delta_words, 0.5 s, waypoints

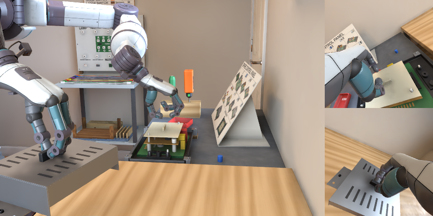R -223 245 670, 6 100 -2, 87 -6 -49, 4, tips 21 49 153, 33 73 154, 9 74 154. L 7 365 1265, 11 99 -1, -99 11 4, 10, tips 24 -37 133, 26 -80 135, 9 -55 93. Base. Camera 448, -1 25 97, 100 2 0

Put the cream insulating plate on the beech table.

R up 1 away 1 tipaway 0 close 4t505529487i497483493m499487494 L left 2 down 40 tipaway 1 open 1t500501500i500500500m500500500 B500500500
